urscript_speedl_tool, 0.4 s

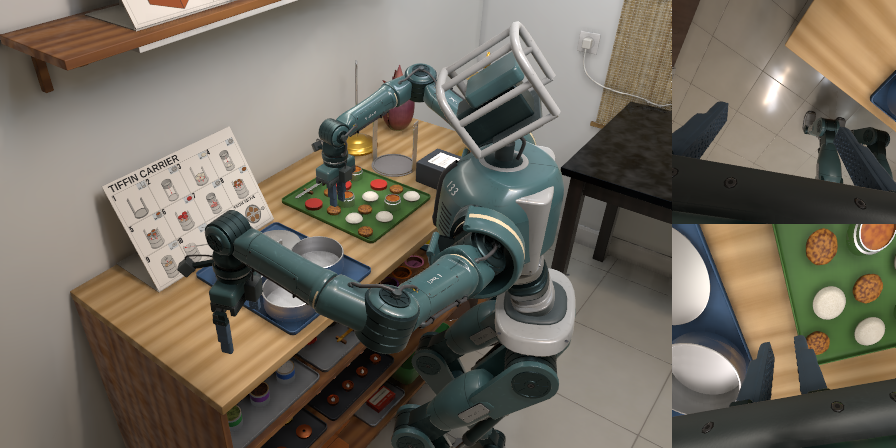R -20 925 1451, 2 100 5, 65 -5 76, 22. L -197 808 843, -1 100 0, 30 1 95, 110. Base. Camera 1050, -1 57 82, 100 3 0

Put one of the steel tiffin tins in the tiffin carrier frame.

speedl(in_tool([-0.076, -0.179, 0.047, 0.10, -0.01, -0.60]), a=5) # right
rq_move(203) # right
speedl(in_tool([0.000, 0.000, 0.000, 0.00, 0.00, 0.00]), a=5) # left
rq_move(0) # left
set_base([0.000, 0.000, 0.000])
